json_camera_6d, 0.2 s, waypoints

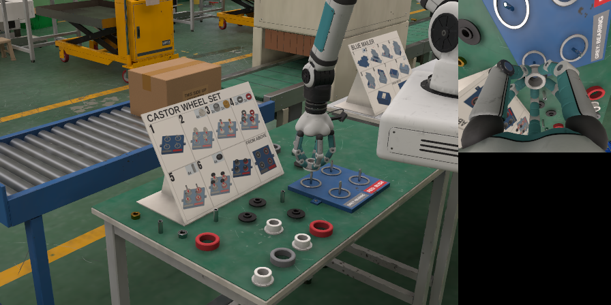R 236 25 1572, -1 92 39, -44 35 -83, 33, tips 0 -23 146, 23 -8 147, 15 21 146, -15 20 146, -22 -8 146. Base. Camera 722, 1 -92 -39
{"arm": {"position": [0.236, 0.025, 1.572], "rotation": [0.900, 0.176, -0.400, -0.437, 0.347, -0.830], "gripper": 0.033, "thumb": [0.000, -0.023, 0.146], "index": [0.023, -0.008, 0.147], "middle": [0.015, 0.021, 0.146], "ring": [-0.015, 0.020, 0.146], "little": [-0.022, -0.008, 0.146]}, "base": [0.000, 0.000, 0.000]}

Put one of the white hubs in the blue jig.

{"arm": {"position": [0.237, 0.033, 1.578], "rotation": [0.899, 0.177, -0.399, -0.437, 0.348, -0.830], "gripper": 0.018, "thumb": [0.000, -0.013, 0.141], "index": [0.008, -0.002, 0.139], "middle": [0.006, 0.007, 0.139], "ring": [-0.005, 0.009, 0.139], "little": [-0.009, -0.003, 0.140]}, "base": [0.000, 0.000, 0.000]}
